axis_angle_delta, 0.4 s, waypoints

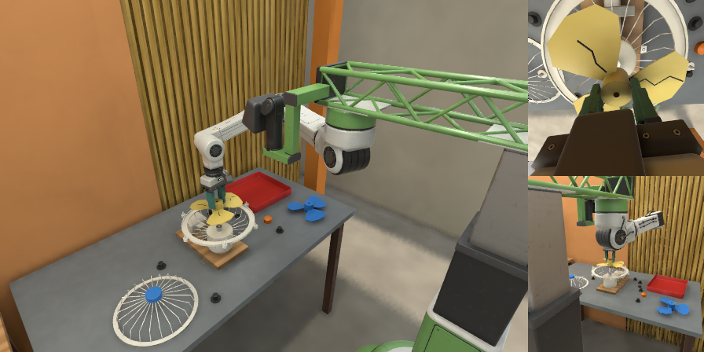R 719 212 237, 0 0 -100, 15 -99 0, 43. Base. Camera -92 765 873, 62 -62 -48, -71 -71 -1

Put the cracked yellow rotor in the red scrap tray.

position: 3.0 -5.7 1.8; rotation: 0.00 -0.01 -1.00 7.9; gripper: 3.3
base: 0.0 0.0 0.0
